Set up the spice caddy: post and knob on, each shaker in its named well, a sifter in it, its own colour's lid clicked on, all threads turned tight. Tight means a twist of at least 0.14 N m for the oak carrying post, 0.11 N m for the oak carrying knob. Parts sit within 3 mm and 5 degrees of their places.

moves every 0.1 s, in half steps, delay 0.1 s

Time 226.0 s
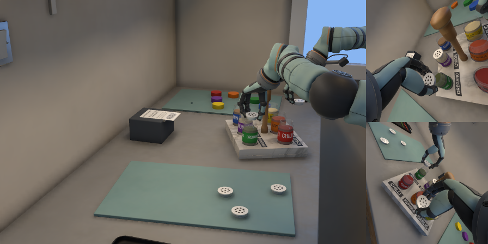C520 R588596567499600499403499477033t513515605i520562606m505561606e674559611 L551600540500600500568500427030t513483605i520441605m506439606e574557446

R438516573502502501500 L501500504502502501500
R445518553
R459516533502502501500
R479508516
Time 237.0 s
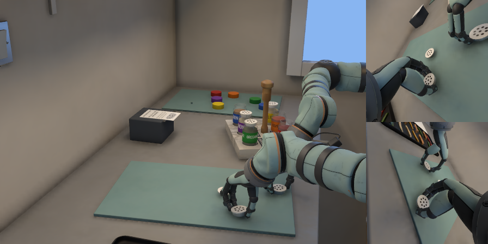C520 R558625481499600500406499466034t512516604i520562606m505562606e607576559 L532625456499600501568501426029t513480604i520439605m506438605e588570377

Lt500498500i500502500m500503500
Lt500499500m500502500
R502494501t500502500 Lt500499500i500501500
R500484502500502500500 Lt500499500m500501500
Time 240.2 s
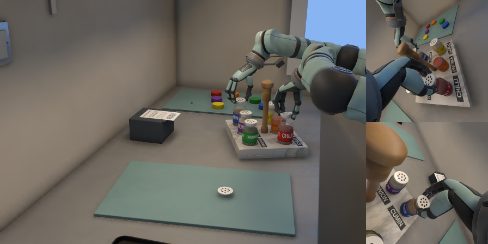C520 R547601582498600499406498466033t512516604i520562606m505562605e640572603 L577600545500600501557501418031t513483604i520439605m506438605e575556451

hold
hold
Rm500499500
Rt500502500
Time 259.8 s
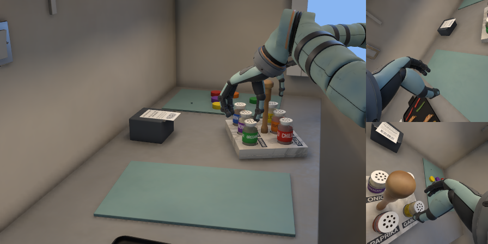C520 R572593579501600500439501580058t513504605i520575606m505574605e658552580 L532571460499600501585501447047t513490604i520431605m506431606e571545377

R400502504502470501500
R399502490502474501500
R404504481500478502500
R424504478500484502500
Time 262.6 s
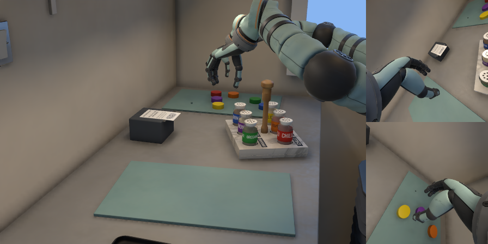C520 R534594642500600500416500554058t513504605i520575606m505574605e629558634 L529571522499600501585502447047t513490604i520431605m506431606e568545439

hold
hold
hold
R503494495
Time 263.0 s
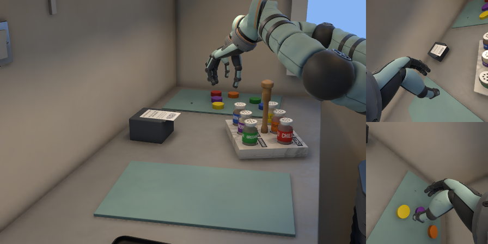C520 R534595643500600500416500554058t513504605i520575606m505574605e628558634 L528571524499600501585501447047t513490604i520431605m506431606e568545440

hold
hold
R502512500500498500500
R504536501500494500500
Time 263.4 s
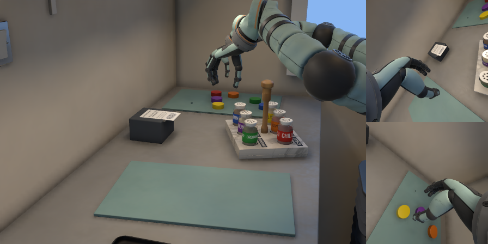C520 R534595643500600500416500554058t513504605i520575606m505574605e628558634 L529571523499600501585501447047t513490604i520431605m506431606e568545440

R505562503500488500500
R505582503500484500500
R505578503500486500500
R504560501500490502500
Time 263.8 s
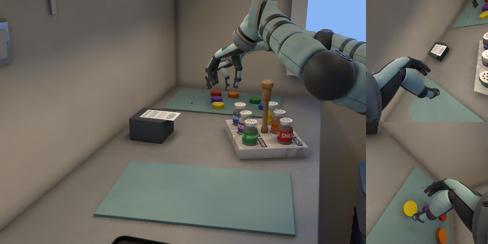C520 R534610644501600500411501546058t513504605i520575606m505574605e630564636 L529571523499600501585501447047t513490604i520431605m506431606e568545440

R504534499500494502500
hold
R503498497
hold
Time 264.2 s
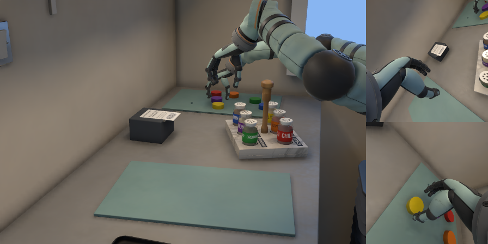C520 R535617644500600500410500543058t513504605i520575606m505574605e631569638 L529571523499600501585501447047t513490604i520431605m506431606e568545440

hold
R502496500
R502500500
R501512498
R501526498
R503530497
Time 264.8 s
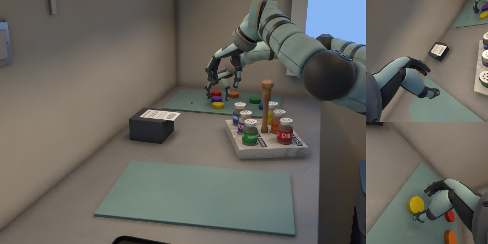C520 R535618644500600500410500543058t513504605i520575606m505574605e631569638 L529571523499600501585501447047t513490604i520431605m506431606e568545440

R503526497
R501512498
hold
hold
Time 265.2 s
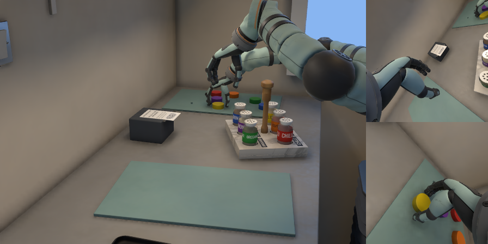C520 R535624644500600500410500543058t513504605i520575606m505574605e631572638 L528571523499600501585501447047t513490604i520431605m506431606e568545440

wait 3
R504496499
hold
hold
Rt500499500m500499500
Rt500505500i500495500m500494500
Rt500511500i500489500m500488500
Ri500489500m500488500
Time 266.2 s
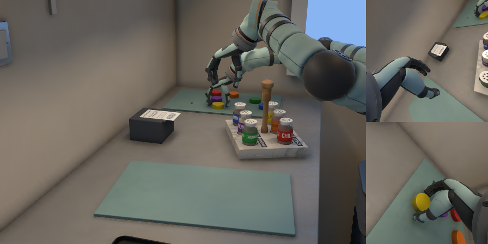C520 R535624644500600500410500543057t513504605i520574606m505573605e631572638 L529571523499600501585501447047t513490604i520431605m506431606e568545440

Rt500510500i500489500m500489500
Rt500499500i500499500m500499500
Rt500506499i499498499m500498499
Rt501513498i499496499m500496498
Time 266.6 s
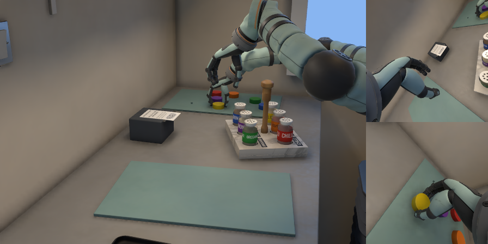C520 R535624644500600500410500543042t513510605i521565606m505564606e631572638 L529571523499600501585501447047t513490604i520431605m506431606e568545440

Rt501518497i499493499m500493498
Rt501516497i499492499
Rt501517497i499490499m500491498
R503486497
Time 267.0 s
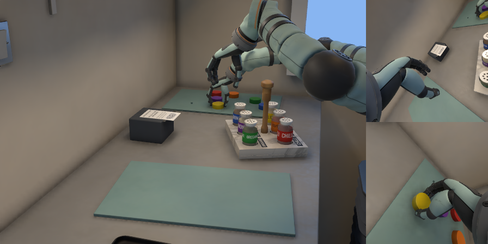C520 R535624644500600500410500543039t513513604i520565605m505564605e631572638 L529571523499600501585501447047t513490604i520431605m506431606e568545440

R503468497
R512450483500502500500i499490498
R527436458500506500500e513460503
R540434438500508500500
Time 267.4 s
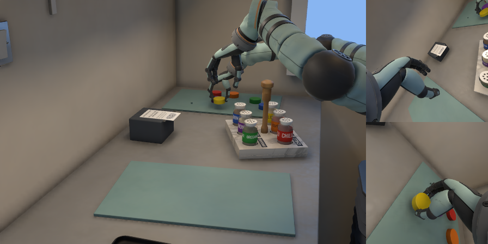C520 R537617642500600500410500544038t513513604i520565606m505563605e632569638 L528571523499600501585501447047t513490604i520431605m506431606e568545440

R551440423500506498500
R555446414500506498500
R556452412
R556456410498504499500
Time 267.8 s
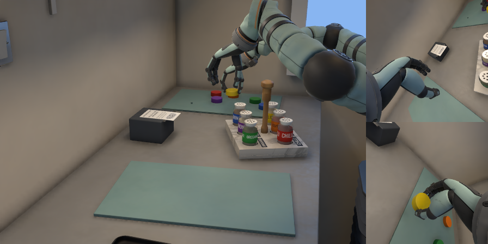C520 R547605625500600501412499548038t513513604i520564605m505563605e638560640 L529571523499600501585501447047t513490604i520431605m506431606e568545440

R557460407498506499500
R559466407500506498500
R561474404500504498500
R561486404500504498500
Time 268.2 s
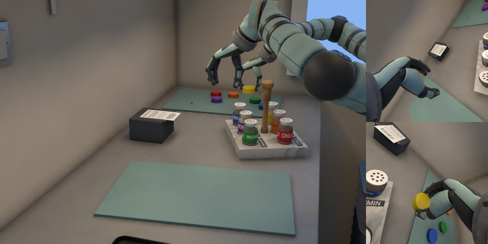C520 R560598605500600500414500552038t513513604i520564605m505563605e640553639 L529571523499600501585501447047t513490604i520431605m506431606e568546440

R561498404500504498500
R551506417
R540510438500502498500
R526510463
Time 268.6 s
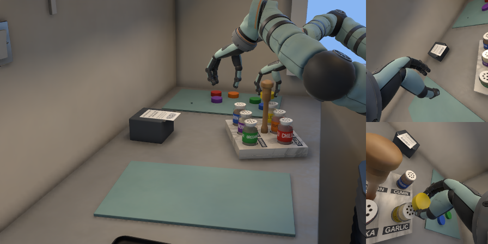C520 R571598587500600501416500554038t513513604i520564605m505563605e637547635 L529571523499600501585501447047t513490604i520431605m506431606e568546440

R512504483
hold
hold
hold
R505500503
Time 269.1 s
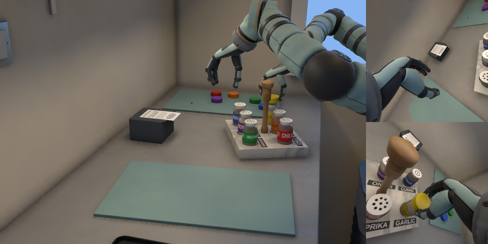C520 R573599584501600500416500554038t513513604i520564605m505563605e634546633 L529571523499600501585501447047t513490604i520431605m506431606e568546440

R505502505
hold
hold
R502498500
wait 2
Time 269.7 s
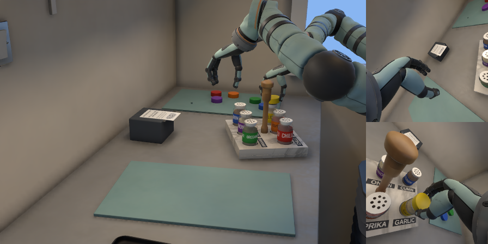C520 R574600585501600500416500554038t513513604i520564605m505563605e635547634 L528571523499600501585501447047t513490604i520431605m506431606e568546440

hold
R497498503491500488500
R493500504483500475500
R495504503483500475500
R498506500490500484500
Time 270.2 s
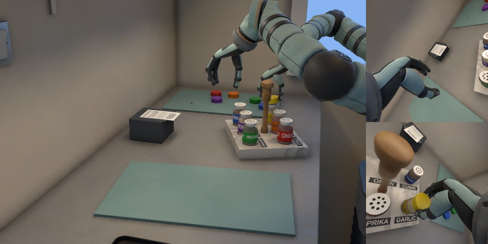C520 R573600585512599493417514553038t513513604i520564605m505563605e635547634 L529571523499600501585501447047t513490604i520431605m506431606e568546440

R504504499500500498500
R511504495507500511500
R513504493514500521500
R509502494517500527500
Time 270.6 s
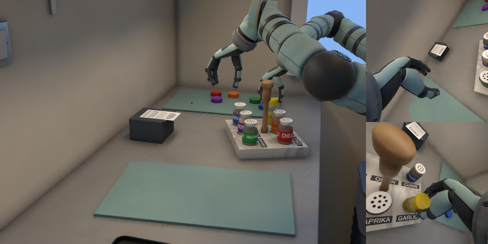C520 R574602585511599493417513554038t513513604i520564605m505563605e635548634 L528571523499600501585501447047t513490604i520431605m506431606e568546440

R505500497511500520500
hold
hold
hold
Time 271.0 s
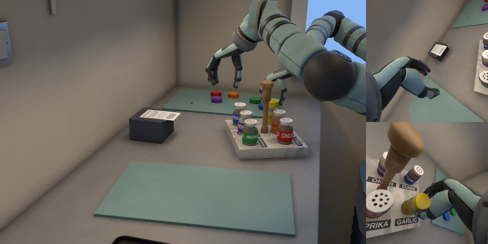C520 R574603584500600500416500554038t513513604i520564605m505563605e635548634 L528571523499600501585501447047t513490604i520431605m506431606e568546440

hold
R501504498t501521496i499488498m500489497
R500512500t502534489i498482496m500483494
R500516500t504541484i498478494m499479492
R502518500t504542484
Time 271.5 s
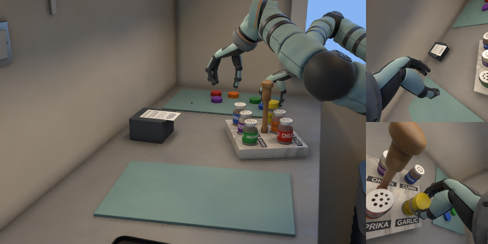C520 R574604584500600500416500554037t512513604i520563605m505562605e634549634 L529571523499600501585501447047t513490604i520431605m506431606e568546440

R502522500t505542483i498477494m499479492
R500524500
R500524502
hold
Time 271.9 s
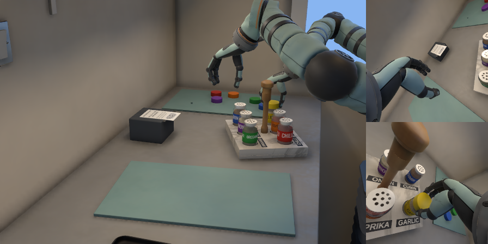C520 R574605584499600500416499554036t511513604i522563605m503562604e634550634 L529571523499600501585502447047t513490604i520431605m506431606e568546440

hold
hold
R502508501t502523495i497489498m501490497
R502500501500502498500t500501500i499500500m500499500
R502498501t500499500i500501500m500501500
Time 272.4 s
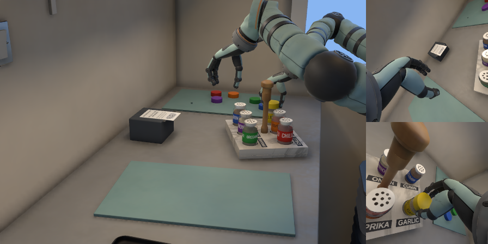C520 R574605584500600500416500554037t511512604i522562605m503561604e634550634 L529571523499600501585501447047t513490604i520431605m506431606e568546440

R504496499t500499500i501502500m500502500
R504480499t500499500i501502500m500502500
R502464501i500503500m500503500
R499456511500492500500t501494500i499508500m500509501
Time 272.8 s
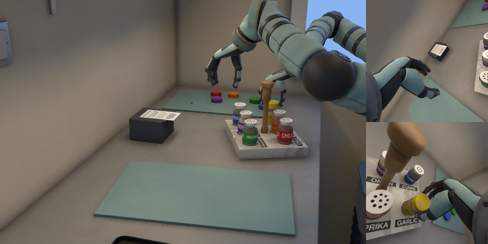C520 R574603585500600500416500555042t511509604i523565605m503564604e634549634 L528571523499600501585501447047t513490604i520431605m506431606e568546440

R491456523500486500500t501493500i498510500m501511501
R476466551500486500500t501495500m502508501
R464480577500486500500t501498500i498504500
R457494593500490500500m501501500
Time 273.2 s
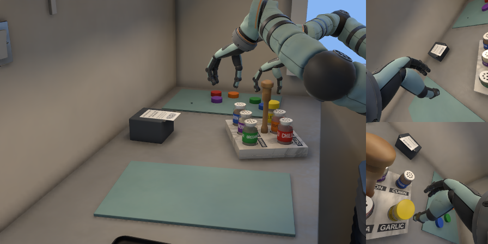C520 R569595593500600500412500547058t512503604i521574605m505574605e640548637 L529571523499600501585501447047t513490604i520431605m506431606e568546440

R456502598500494500500
R456508596500496502500
R456512596502496501500e501518506
R455518594t500501500
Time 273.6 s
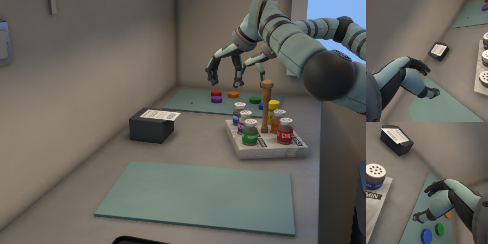C520 R559596614501600499409501542058t512503604i520575605m505574605e646554641 L529571523499600501585501447047t513490604i520431605m506431606e568546440

R455522594500498502500
R457530591
R456536589
R456540587502502501500
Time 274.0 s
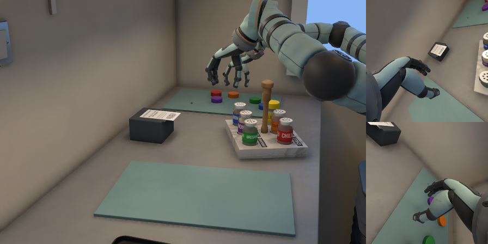C520 R549602635501600499409501541058t512504604i520575605m505574605e644558642 L529571523499600501585501447047t513490604i520431605m506431606e568545440

R455542585
R457542585502502501500
R458542581
R467536564500502502500
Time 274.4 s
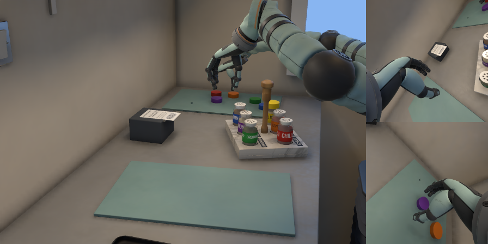C520 R539612655501600500409501542058t512504604i520575605m505574605e636566640 L529571523499600501585501447047t513490604i520431605m506431606e568545440

R476524545
R489512521
hold
hold
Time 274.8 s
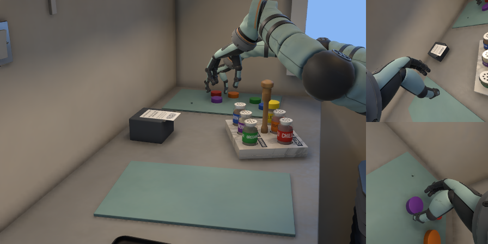C520 R535617664500600499409501542058t512504604i520575605m505574605e628572636 L528571523499600501585501447047t513490604i520431605m506431606e568545440

hold
hold
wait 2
R501496496
hold
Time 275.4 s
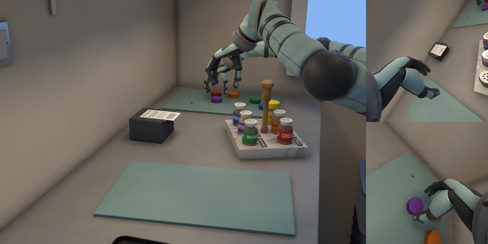C520 R535617664500600500409500542058t512504604i520575605m505574605e628572636 L528571523499600501585501447047t513490604i520431605m506431606e568545440

hold
hold
R505512495
R507526494
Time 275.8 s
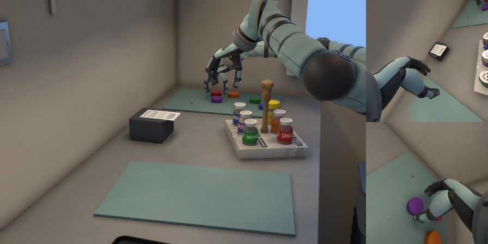C520 R534617663500600500409500542058t512504604i520575605m505574605e628572636 L529571523499600501585501447047t513490604i520431605m506431606e568545440

R505530497
R503526497
R503514497
hold
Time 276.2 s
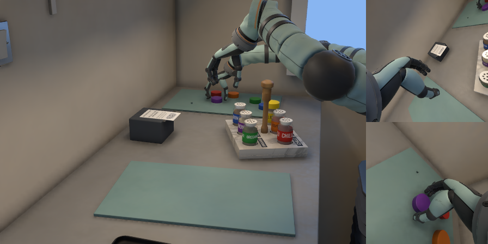C520 R535624663500600500409500542058t512504604i520575605m505574605e629575637 L529571523499600501585501447047t513490604i520431605m506431606e568545440

hold
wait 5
Rt500506500i500495500m500494500
R504496499t500511500i500489500m500489500
Rt500512500i500489500m500488500
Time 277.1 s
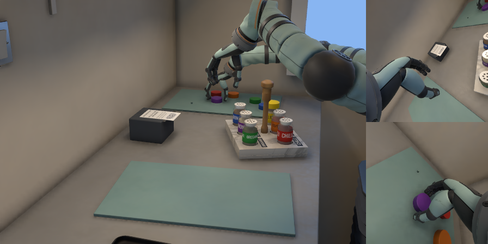C520 R535624663500600500409500542053t512506604i520573605m505572605e629575637 L529571523499600501585501447047t513490604i520431605m506431606e568545440

Rt500511500i500488500m500489500
Rt500502500i500501500m500499500
Rt501509499i499499500m500498499
Rt502516497i499497499m500496498
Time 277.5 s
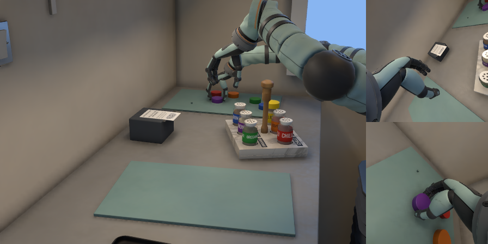C520 R535624663500600500409500543041t512511605i520565606m505565606e629575637 L529571523499600501585501447047t513490604i520431605m506431606e568545440

Ri499494499m500494498
Rt501517497i499490498m500489497
hold
R503488495
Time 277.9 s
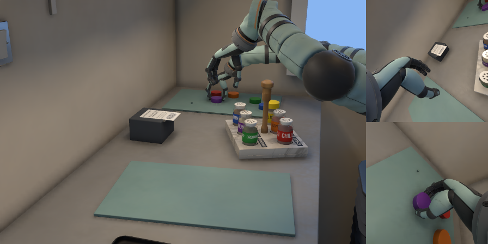C520 R535624663500600500409500543039t513514604i520566605m505566605e629575637 L529571523499600501585501447047t513490604i520431605m506431606e568545440

R503474495500496500500m500490498
R503464489500488500500
R506462474502476500500
R509462454500466500500e509484504
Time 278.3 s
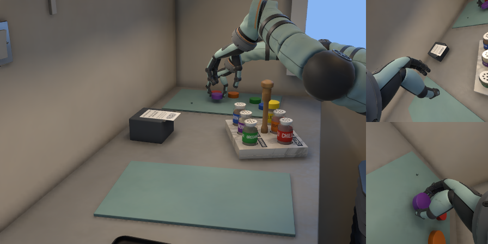C520 R535619662500600500407500536039t513514605i520565605m505565605e629573637 L529571523499600501585501447047t513490604i520431605m506431606e568545440

R509462438500464500500
R510460425500464500500
R514462418500462500500
R513462412498462500500
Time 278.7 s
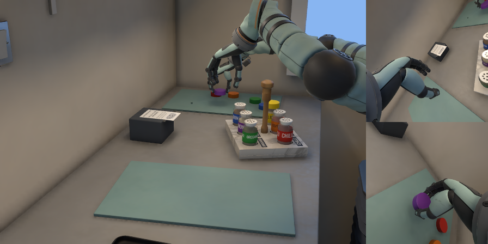C520 R537612648500600501400500510039t513514605i520565605m505565605e634570639 L529571523499600501585501447047t513490604i520431605m506431606e568545440

R514462406498464499500
R515462403500464498500
R514462402500462500500
R514462400498462500500t499517497
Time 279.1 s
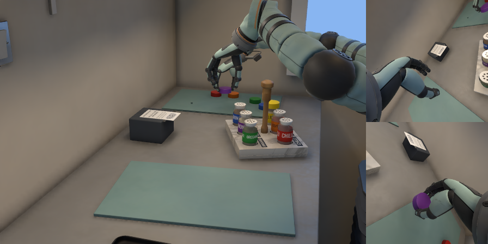C520 R540604628500600501402500482039t513514605i520565605m505565605e636567640 L529571523499600501585501447047t513490604i520431605m506431606e568545440

R514462400498462499500
R514464400500462498500e478484485
R515464397500464500500e471486483
R515466395498464500500e468494481
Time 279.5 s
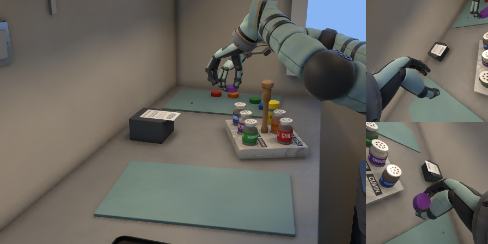C520 R543597607500600501411500455039t511513604i520565605m505565606e633564638 L529571523499600501585501447047t513490604i520431605m506431606e568545440

R515472395498464499500e466496478
R515484395500464498500
R515496395500464500500t502517497i500492499
R515510397498466500500
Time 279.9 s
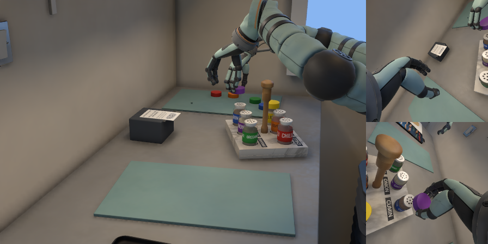C520 R546593584500600501426501432039t511513604i520565605m505565606e627562634 L529571523499600501585501447047t513490604i520431605m506431606e568545440

R514522402498468500500
R512526417500472500500
R510522440500480500500
R508514465498490500500
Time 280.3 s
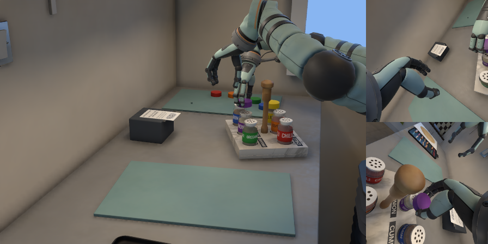C520 R548598564500600501443501418038t512513605i521565605m505565606e618566628 L528571523499600501585501447047t513490604i520431605m506431606e568545440

R505504486498496500500
hold
hold
hold
hold
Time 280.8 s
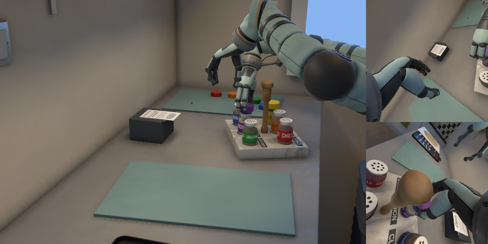C520 R549599561500600500446500416038t512513605i521565605m505565606e616567626 L529571523499600501585501447047t513490604i520431605m506431606e568545440

Rt503517497i498492499
R502498501
hold
hold
hold
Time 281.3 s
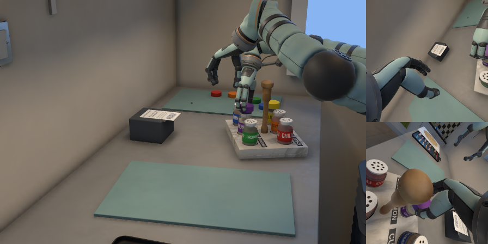C520 R549599561500600500446500416039t513513605i520565605m505564606e616568626 L528571523499600501585501447047t513490604i520431605m506431606e568545440

R499500496514500490500
R496502491527500483500
R496504491525500485500
R501506496516500490500
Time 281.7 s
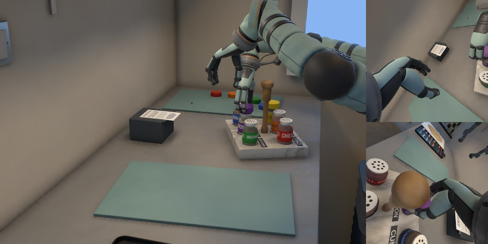C520 R548600561506599510447512416039t514513605i520565605m505564606e613564622 L529571523499600501585501447047t513490604i520431605m506431606e568545440

R505504503504500499500t500518496
R508502508489500507500
R509504510479500514500
R506504509473500517500
